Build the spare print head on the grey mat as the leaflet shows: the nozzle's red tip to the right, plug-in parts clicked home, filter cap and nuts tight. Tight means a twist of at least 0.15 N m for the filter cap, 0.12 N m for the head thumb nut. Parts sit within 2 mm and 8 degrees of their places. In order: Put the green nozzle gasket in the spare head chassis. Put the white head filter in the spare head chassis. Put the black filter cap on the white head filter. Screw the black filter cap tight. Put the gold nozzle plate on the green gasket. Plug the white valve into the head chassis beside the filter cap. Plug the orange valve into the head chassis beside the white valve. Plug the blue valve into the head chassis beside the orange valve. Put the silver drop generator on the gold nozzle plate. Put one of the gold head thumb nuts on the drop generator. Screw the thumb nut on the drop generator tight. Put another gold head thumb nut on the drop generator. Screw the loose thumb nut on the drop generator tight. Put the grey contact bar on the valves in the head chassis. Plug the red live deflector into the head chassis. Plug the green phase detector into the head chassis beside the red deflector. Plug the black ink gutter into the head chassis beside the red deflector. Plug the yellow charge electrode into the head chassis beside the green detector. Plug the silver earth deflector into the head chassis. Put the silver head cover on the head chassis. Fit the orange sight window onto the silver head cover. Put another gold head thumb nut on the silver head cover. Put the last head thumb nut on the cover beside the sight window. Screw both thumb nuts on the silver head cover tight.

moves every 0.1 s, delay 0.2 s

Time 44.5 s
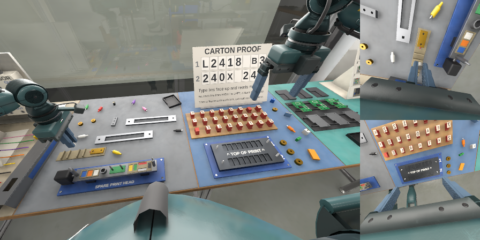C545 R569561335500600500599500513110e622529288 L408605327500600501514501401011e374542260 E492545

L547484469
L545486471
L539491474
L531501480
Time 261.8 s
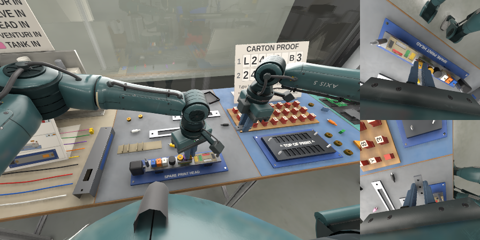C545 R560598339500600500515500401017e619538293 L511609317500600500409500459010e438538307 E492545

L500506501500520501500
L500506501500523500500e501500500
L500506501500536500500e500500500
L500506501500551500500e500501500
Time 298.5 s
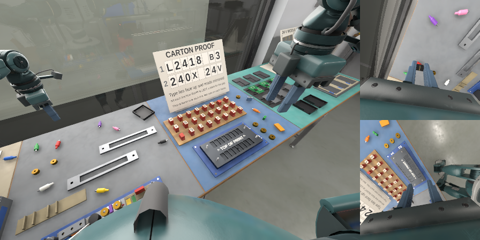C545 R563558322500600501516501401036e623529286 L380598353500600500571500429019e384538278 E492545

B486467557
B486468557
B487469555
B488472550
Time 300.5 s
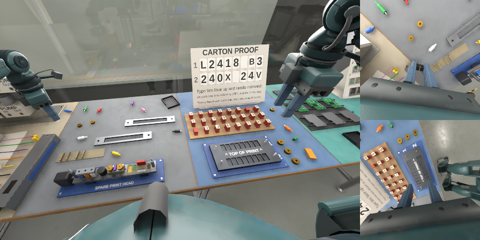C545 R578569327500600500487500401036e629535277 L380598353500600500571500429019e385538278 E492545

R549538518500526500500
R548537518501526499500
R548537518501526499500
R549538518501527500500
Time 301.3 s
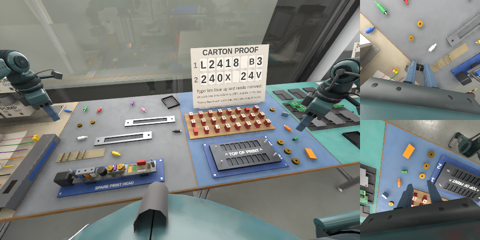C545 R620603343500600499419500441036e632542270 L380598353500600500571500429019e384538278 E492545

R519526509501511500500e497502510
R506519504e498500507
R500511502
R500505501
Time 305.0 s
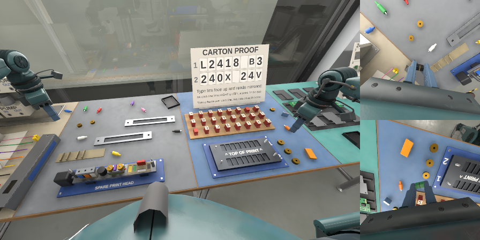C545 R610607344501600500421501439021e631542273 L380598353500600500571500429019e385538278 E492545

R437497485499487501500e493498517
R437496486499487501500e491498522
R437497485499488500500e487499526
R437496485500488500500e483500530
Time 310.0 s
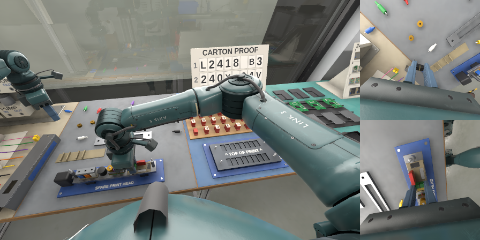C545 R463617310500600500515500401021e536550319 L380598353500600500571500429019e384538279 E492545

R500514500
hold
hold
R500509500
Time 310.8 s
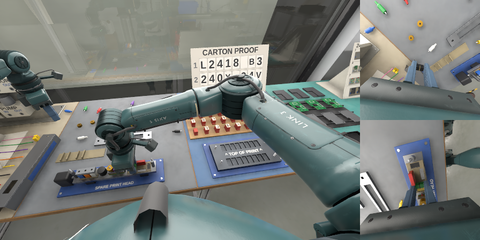C545 R463617310500600500515500401021e536550319 L380598353500600500571500429019e384538278 E492545

hold
hold
hold
R500500500
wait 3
R500500500500500500510
R500500500500500500508
hold
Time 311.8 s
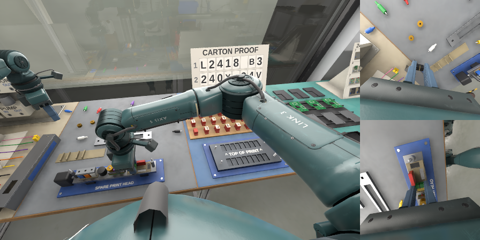C545 R463617310500600500515500401023e536550319 L380598353500600500571500429019e385538278 E492545

hold
R500494500
R500479500
R502466501500502500500
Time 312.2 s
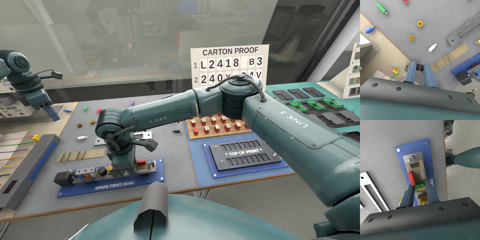C545 R463617310500600500515500401029e536549319 L380598353500600500571500429019e385538278 E492545

R508460503500508500500
R519467508500513499500
R535483515500514499500
R547496521500514500497
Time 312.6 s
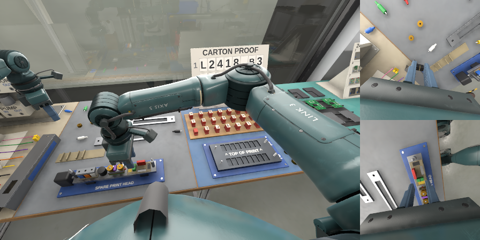C545 R465602311500600500507500400029e541541321 L380598353500600500571500429019e385538278 E492545

R551501523499515500500
R551502523499515500500
R551502522500514499500
R550501521500513499500
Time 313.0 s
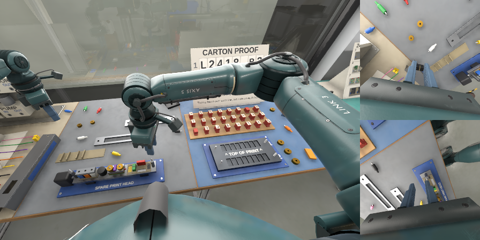C545 R486599320500600500484500401026e563540323 L380598353500600500571500429019e384538278 E492545

R547501521500513499500
R541501519500512500500
R530501513500509500500
R519500508500505499500
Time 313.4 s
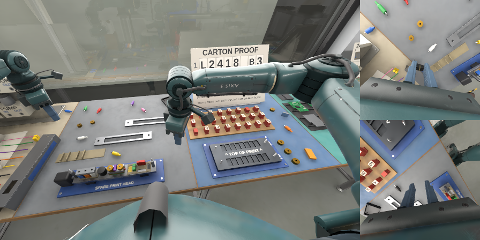C545 R507600329500600500464500407026e583540319 L380598353500600500571500429019e384538278 E492545

R509500504500502499500
hold
hold
hold
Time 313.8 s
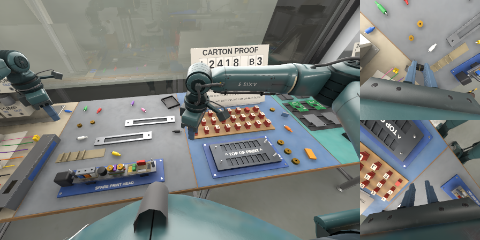C545 R515600332500600500458500409026e588541317 L380598353500600500571500429019e384538278 E492545

B500498500
B500493500
B500487500
B501481501
B501477501
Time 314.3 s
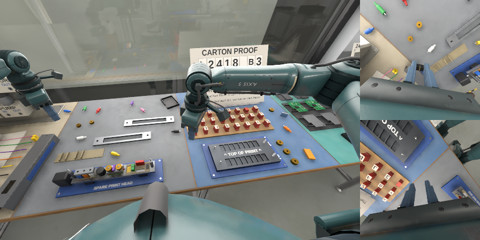C545 R515600332500600500458500409026e588540317 L380599353500600500571500429019e385538278 E492545

B501473501
B500469501
B500467501
B501466501
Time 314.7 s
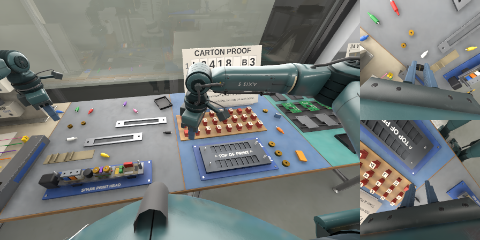C545 R515600332500600500458500409026e587540317 L380598353500600500571500429019e385538278 E492545

B501465501
B501466501
B501467501
B501470501
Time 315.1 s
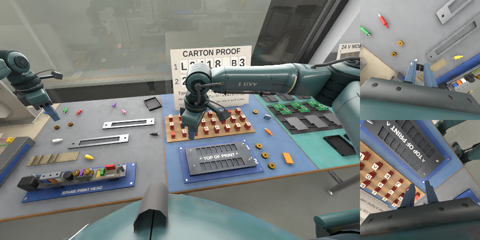C545 R514600332500600500458500409026e587540317 L380598353500600500571500429019e384538278 E492545

B500474500
B500478500
B500482501
B501487501
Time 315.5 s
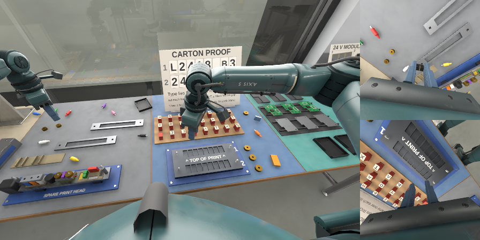C545 R514600333500600500458500409026e586540317 L380598353500600500571500429019e383538278 E492545

B501493500
hold
hold
hold
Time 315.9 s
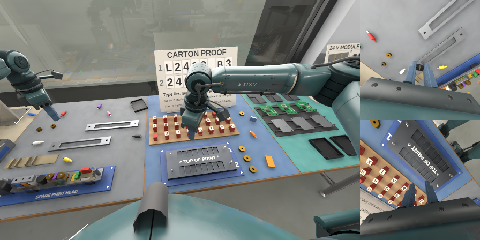C545 R514600332500600500458500409026e587540317 L380598353500600500571500429019e384538278 E492545

hold
hold
R514502508
R529504516
R543506524
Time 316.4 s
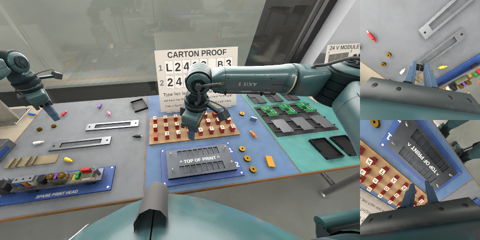C545 R515600333500600500458500409026e589541316 L380598353500600500571500429019e385538278 E492545

R551507529
R555508531
R556508531
R556507531
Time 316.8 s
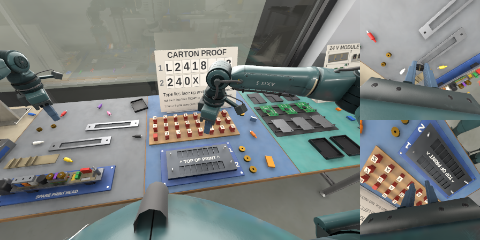C545 R538603346500600500458500409026e603542309 L380598353500600500571500429019e384538278 E492545

R556507531
R557508532500501500500e512498490
R556508531e508499493 Le500501501
R555506532
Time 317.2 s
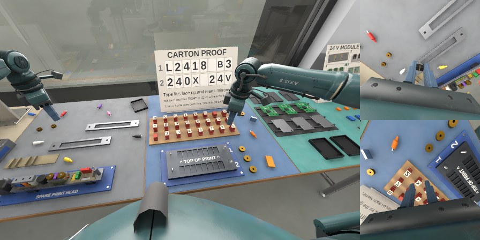C545 R560606358500600500457500409026e611543302 L380598353500600500571500429019e384538278 E492545

R555507531
R548510527
R539511522
R522514513
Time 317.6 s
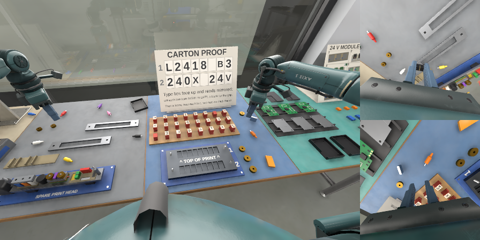C545 R585609371499600499457499410026e610544303 L380598353500600500571500429019e384538278 E492545

R507515505
R501511501
R499505501
hold
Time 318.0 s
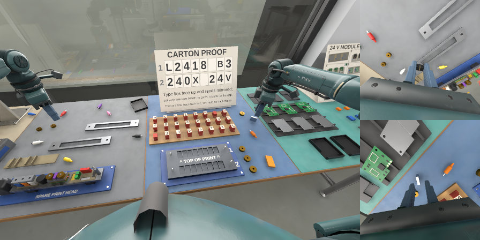C545 R594616376500600500457500410026e609547304 L380598353500600500571500429019e384538278 E492545

R499501500
hold
R500500500
hold
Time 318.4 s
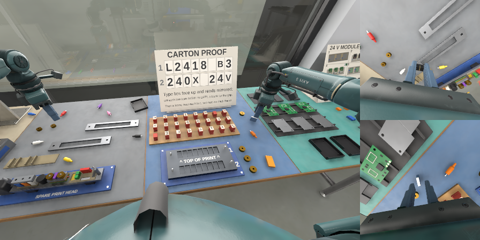C545 R594616376500600500457500410026e608547304 L380598353500600500571500429019e384538278 E492545

hold
R501511502500502500500
R502521503500503500500
R501523502500502500500
R500517501
R500510501
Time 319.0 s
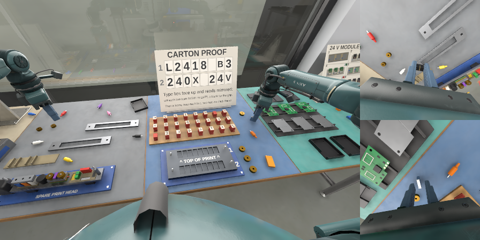C545 R594622377500600500454500411026e606551305 L380598353500600500571500429019e384538278 E492545

hold
R500500500
R500499500500500500474
hold
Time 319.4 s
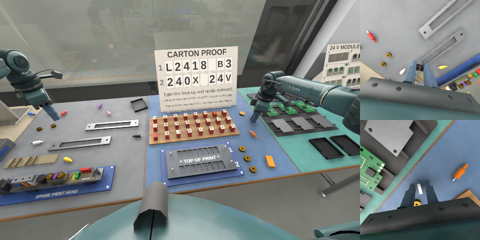C545 R594626377500600500454500411026e606552306 L380598353500600500571500429019e385538278 E492545

hold
hold
hold
hold
hold
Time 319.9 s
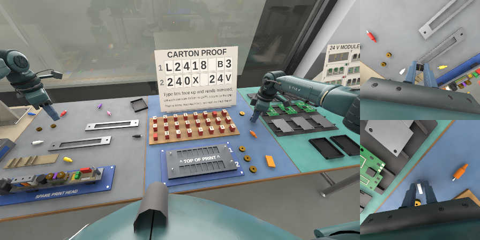C545 R594626377500600500454500411013e606552306 L380598353500600500571500429019e384538278 E492545

hold
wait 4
R500486500
R499470499
R498461497500495500500
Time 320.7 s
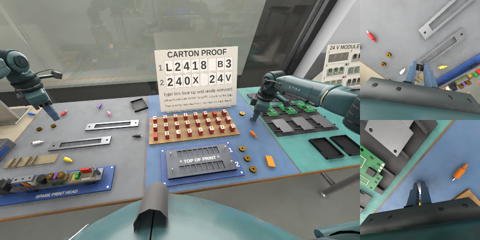C545 R594623377500600500454500411007e606551305 L380598353500600500571500429019e384538278 E492545

R494460493500489500500
R483470481500486499500
R471482468500485499500
R466488462499485500500e517490483
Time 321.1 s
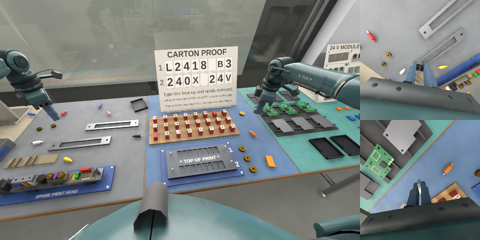C545 R592608375500600501464501407007e612544301 L380598353500600500571500429019e385538278 E492545

R466490461499485501500
R465491461499485501500
R465490461499485500500
R467490462499486500500
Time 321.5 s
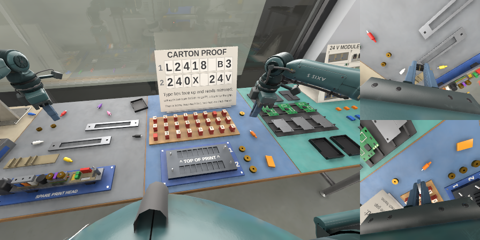C545 R577603358501600501487501401007e618541295 L380598353500600500571500429019e385538278 E492545

R469491465499487501500
R475494473499489501500
R482496481499492500500
R491498490
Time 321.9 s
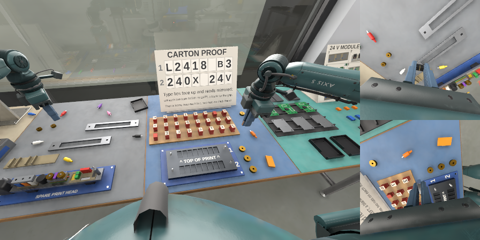C545 R563599342500600501508501400007e619540293 L380598353500600500571500429019e385538278 E492545

R497499497
hold
hold
hold
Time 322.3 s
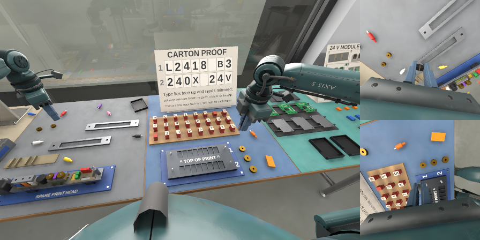C545 R560598339501600500513500401007e619540294 L380598353500600500571500429019e384538278 E492545

B500502500
B500506500
B500510500
B500514500
B500518500
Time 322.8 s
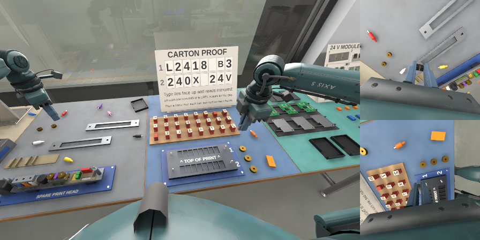C545 R560598339500600500513500401007e618540293 L380598353500600500571500429019e384538278 E492545

B500522500
B500525500
B500527499
B500529499
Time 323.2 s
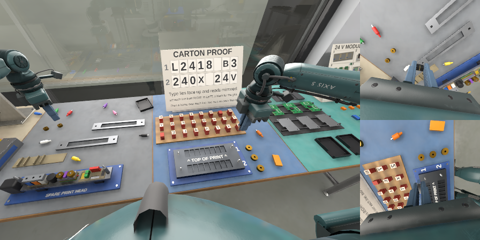C545 R560598339501600500513500401007e617540293 L380598353500600500571500429019e383538278 E492545

B500532500
B500534500
B500535500
B500536500
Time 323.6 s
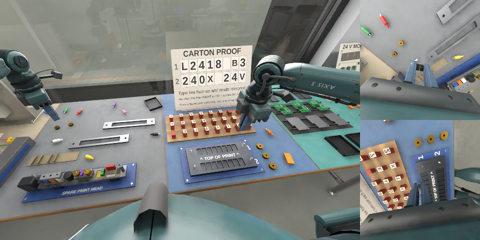C545 R560598339501600500513500401007e617540293 L380598353500600500571500429019e383538278 E492545

B500537499
B500537499
B500537500
B500536500
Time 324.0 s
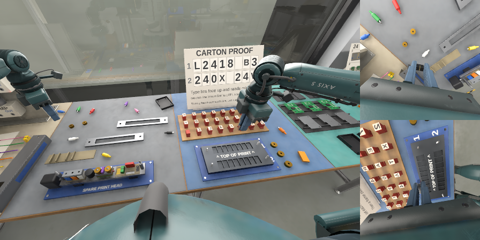C545 R560598339501600500513500401007e617540293 L380598353500600500571500429019e382538278 E492545

B500534500
B500533500
B500531500
B501529499
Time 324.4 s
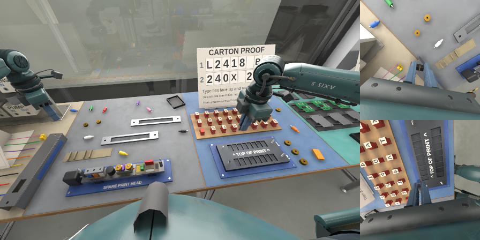C545 R560598339501600500513500401007e617540293 L380598353500600500571500429019e383538278 E492545

B501526499
B500522500
B499519500
B500516500
